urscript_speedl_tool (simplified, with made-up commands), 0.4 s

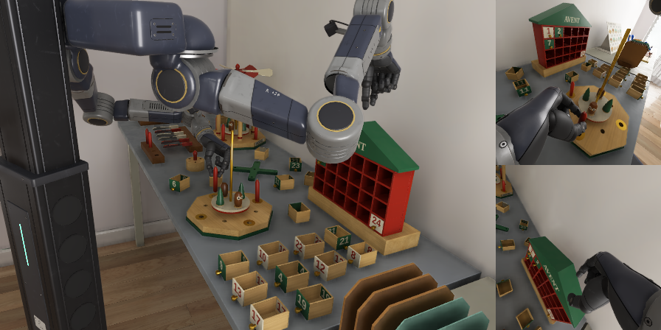R 309 196 951, 0 100 0, 57 0 82, 22, tips 15 21 124, 15 73 126, 7 43 74, -10 40 66, -21 39 59. L -82 466 1105, -9 72 -69, -99 -2 11, 2, tips 15 -34 124, 16 -58 126, 7 -45 65, -10 -42 58, -22 -41 52. Base. Camera 568, 1 37 93, 100 -4 0

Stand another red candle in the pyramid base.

right: speedl(in_tool([0.000, 0.000, 0.000, 0.00, 0.00, 0.00]), a=5)
right: rq_move(195)
right: set_thumb([0.000, 0.000, 0.000])
right: set_index([0.000, 0.000, 0.000])
right: set_middle([0.000, 0.000, 0.000])
right: set_ring([0.000, 0.000, 0.000])
right: set_little([0.000, 0.000, 0.000])
left: speedl(in_tool([-0.003, 0.005, 0.011, 0.01, 0.09, -0.01]), a=5)
left: rq_move(255)
left: set_thumb([0.000, 0.000, 0.000])
left: set_index([0.000, 0.000, 0.000])
left: set_middle([0.000, 0.000, 0.000])
left: set_ring([0.000, 0.000, 0.000])
left: set_little([0.000, 0.000, 0.000])
set_base([0.000, 0.000, 0.000])
